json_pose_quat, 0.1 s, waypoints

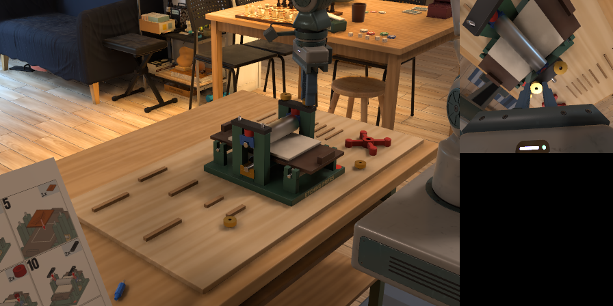R 472 -82 176, 0 0 -100, 79 -62 -1, 23. Base. Camera -227 935 615, 61 -67 -42, -74 -67 -2
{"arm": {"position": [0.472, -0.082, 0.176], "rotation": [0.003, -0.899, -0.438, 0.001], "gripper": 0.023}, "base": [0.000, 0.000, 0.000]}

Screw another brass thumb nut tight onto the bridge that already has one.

{"arm": {"position": [0.473, -0.082, 0.176], "rotation": [0.004, -0.925, -0.381, 0.001], "gripper": 0.000}}
